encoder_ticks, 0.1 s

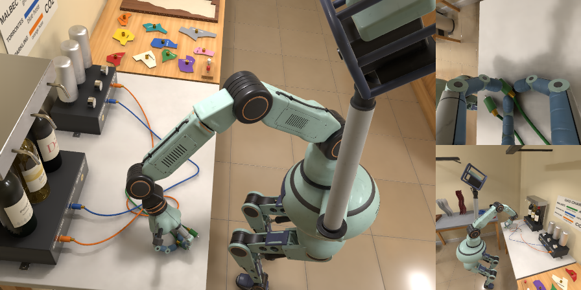R joints -41 43 82 20 69 42, 280 413 787, -53 10 -84, 82 -17 -54, 22, tips 0 -20 132, 16 9 132, -16 9 132. Torso joints 161. Base. Camera 122 913 1831, 13 -65 -75, -94 -33 12
1581,2542,2976,2273,2829,2529,22,0,-20,132,16,9,132,-16,9,132,161,0,0,2048

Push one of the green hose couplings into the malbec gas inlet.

1582,2545,2976,2273,2826,2528,22,0,-20,132,16,10,132,-16,9,133,161,0,0,2048
